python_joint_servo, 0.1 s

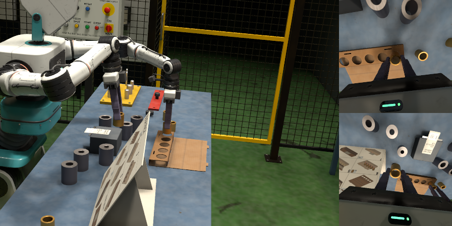R joints 106 43 -80 115 -81 100 -108, 420 -163 217, 18 0 -98, -1 100 0, 39. L joints 97 19 -102 61 100 -84 41, 590 145 77, 0 0 -100, 0 100 0, 39. Torso joints 365. Base. Camera 672 -1756 825, -4 94 -34, 99 7 8
right.servo_j([1.845, 0.755, -1.405, 2.001, -1.405, 1.747, -1.881])
right.gripper.move(0.039)
left.servo_j([1.690, 0.332, -1.782, 1.057, 1.752, -1.474, 0.709])
left.gripper.move(0.039)
torso.move(0.365)
base.move(0.000, 0.000, 0.000)

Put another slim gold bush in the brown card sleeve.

right.servo_j([1.844, 0.756, -1.405, 2.004, -1.407, 1.746, -1.879])
right.gripper.move(0.028)
left.servo_j([1.672, 0.332, -1.791, 1.052, 1.744, -1.454, 0.701])
left.gripper.move(0.028)
torso.move(0.366)
